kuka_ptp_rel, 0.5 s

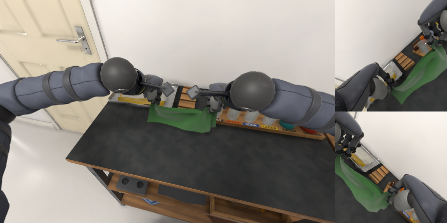R joints 82 39 -72 128 47 -95 76, 496 -91 171, 14 1 -99, 99 8 14, 0, tips 18 43 123, 23 57 127, 5 57 125, -13 48 122, -27 49 109. L joints 83 44 -74 125 52 -82 64, 511 97 170, 14 -3 -99, -96 26 -14, 0, tips 9 -47 120, 21 -47 125, 4 -60 124, -13 -48 122, -28 -50 109. Torso joints 608. Base. Head 7 46. Camera 131 10 521, 69 8 -72, 12 -99 0

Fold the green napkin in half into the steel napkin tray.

R: PTP_REL {A1 -0.08, A2 0.29, A3 0.06, A4 0.16, A5 0.04, A6 0.11, A7 -0.08}
L: PTP_REL {A1 0.11, A2 -0.31, A3 0.01, A4 -0.22, A5 0.05, A6 -0.14, A7 0.02}
L: SET_ring({ring_x 0.0, ring_y 0.9, ring_z 0.0})
SET_base({forward 0.0, left 0.0, turn_left 5.32})
